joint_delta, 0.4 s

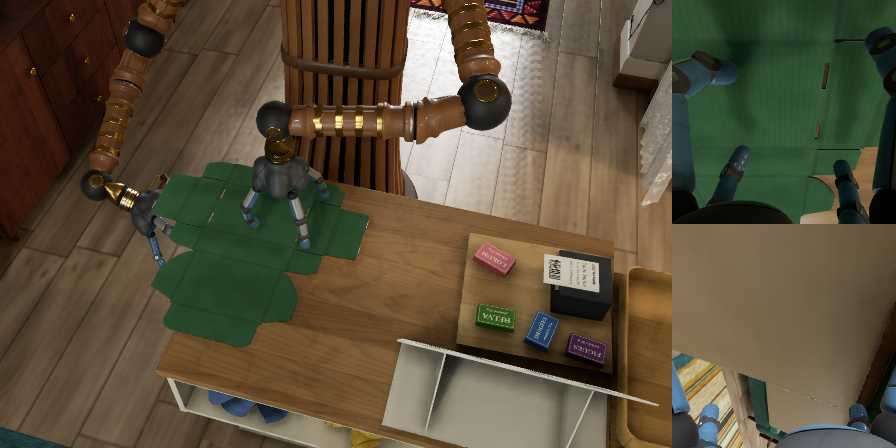R joints 83 36 -98 68 109 -78 -64, 548 -263 717, 7 92 -39, 73 22 65, 195, tips 0 -137 159, 138 0 162, 0 138 162, -138 0 162. L joints 25 71 -101 107 68 -85 34, 563 -22 891, 0 0 -100, -65 76 0, 163, tips 0 110 179, 74 0 179, 0 -73 179, -110 0 179. Torso joints 402. Base. Camera 1537 283 2119, -61 -11 -78, -19 98 1

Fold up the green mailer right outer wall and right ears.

Rt500501500i500500500m500500500r500500500 L461490512479495496515482t500500500i481500500m500519500r500500500 B500500500
